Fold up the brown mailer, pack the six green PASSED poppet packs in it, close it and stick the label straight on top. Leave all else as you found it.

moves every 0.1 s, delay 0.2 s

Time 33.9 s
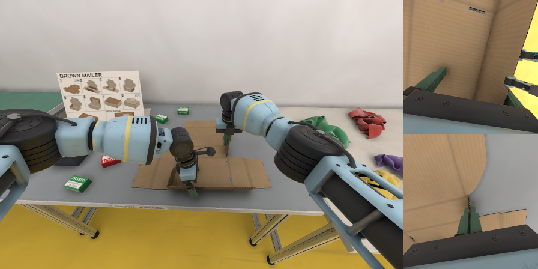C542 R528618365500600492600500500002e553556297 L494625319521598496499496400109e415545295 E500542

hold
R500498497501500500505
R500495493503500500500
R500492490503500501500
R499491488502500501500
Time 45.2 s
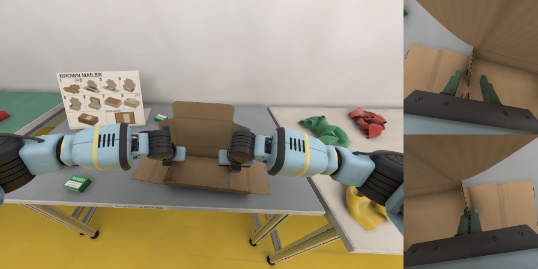C542 R528622335502594534600500495002e598564287 L468618344505588547600500491044e396552287 E500542

L500501501
L500500500501500501530
L502497501503501500500
L504495500505502499500
L502501487506501499500
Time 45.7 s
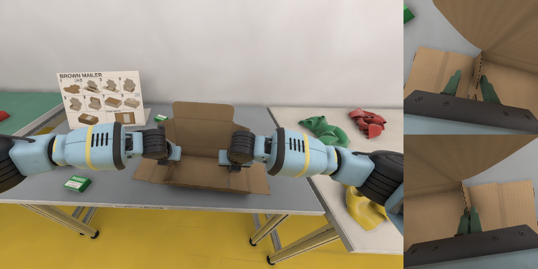C542 R528622335502594534600500495002e598564287 L467618343504588548600500490054e396552287 E500542

L499510474505501500500
L499514481
L500513494
L501511500
L500508502e502501501
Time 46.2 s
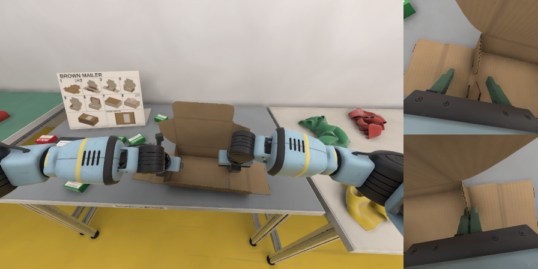C542 R528622335502594534600500495002e598564287 L467621336506584554599500488074e393557285 E500542

L500506504e502499502
L499507507
L499507509
L498507510
R501503499499500500500 L498508510
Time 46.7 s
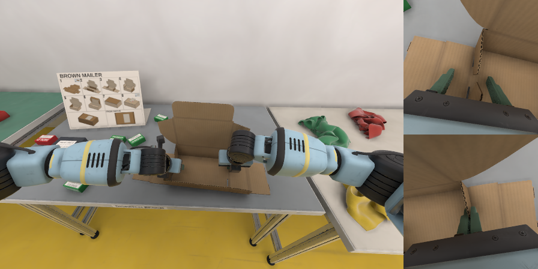C542 R528621335502594534600500495002e598564287 L468623338506584554599500488074e394556286 E500542

R501501500 L499508509501500500500
R501499501496500500500
R500497502494500501500 L499505501
R500498501496500501500
hold
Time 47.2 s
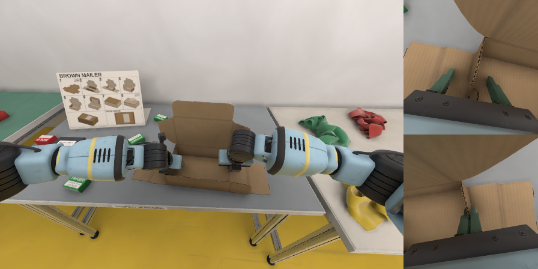C542 R528621335501595530600500496002e597563287 L468624342506584553599500489074e395557286 E500542

hold
hold
L498504499501500500460
L498504499501500500460
L498504500501500500460
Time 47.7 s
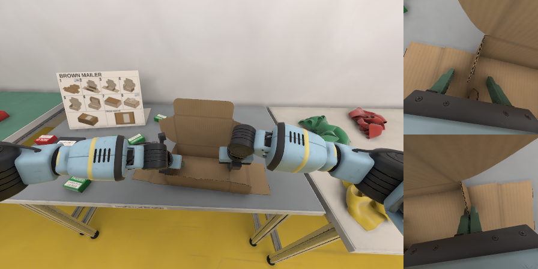C542 R528620335501596528600500496002e597563287 L468624342506585553599500489070e395557286 E500542

L499505500501500500460
L499504500501500500460
L499504499
hold
hold
